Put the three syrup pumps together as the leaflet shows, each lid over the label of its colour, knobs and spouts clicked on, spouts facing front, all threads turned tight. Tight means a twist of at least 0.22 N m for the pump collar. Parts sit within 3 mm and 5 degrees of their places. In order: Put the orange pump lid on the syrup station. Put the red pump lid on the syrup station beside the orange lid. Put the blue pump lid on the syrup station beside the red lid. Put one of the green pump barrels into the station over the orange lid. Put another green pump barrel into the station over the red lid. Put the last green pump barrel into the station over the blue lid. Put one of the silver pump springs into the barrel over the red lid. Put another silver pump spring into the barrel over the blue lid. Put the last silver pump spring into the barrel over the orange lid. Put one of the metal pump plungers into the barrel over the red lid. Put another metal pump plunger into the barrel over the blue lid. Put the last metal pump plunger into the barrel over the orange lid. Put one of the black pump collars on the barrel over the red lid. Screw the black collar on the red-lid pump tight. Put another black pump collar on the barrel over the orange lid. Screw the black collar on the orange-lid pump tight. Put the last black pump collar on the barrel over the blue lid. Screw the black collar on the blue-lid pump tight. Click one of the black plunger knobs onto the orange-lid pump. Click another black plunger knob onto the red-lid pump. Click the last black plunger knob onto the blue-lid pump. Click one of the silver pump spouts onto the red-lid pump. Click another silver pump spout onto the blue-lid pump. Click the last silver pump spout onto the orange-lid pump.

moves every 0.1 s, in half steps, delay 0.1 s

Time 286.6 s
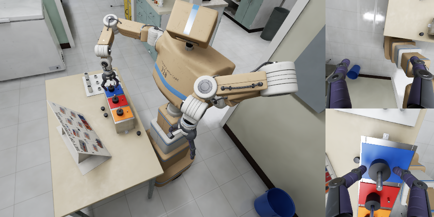C551 R430728474500600500572500569056t500463646i500536646e435632520 L538659333500600500443500582126t500574646i500426647e594572342

R502496500500388500500
R504498500500388500500e496490496
R502498500500386500500
R502496500500388500500
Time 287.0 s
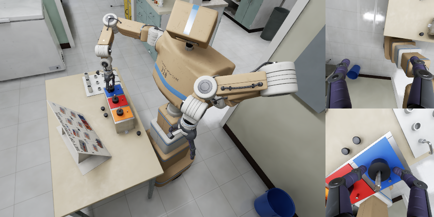C551 R430728474500600500499500600056t500463646i500536646e435630520 L538659333500600500443500582126t500574646i500426647e594572342

R502498500500388500500
R502498502500386500500t500505500i500495500
R502498502500386500500e498488492
R502496500500396500500t500505500
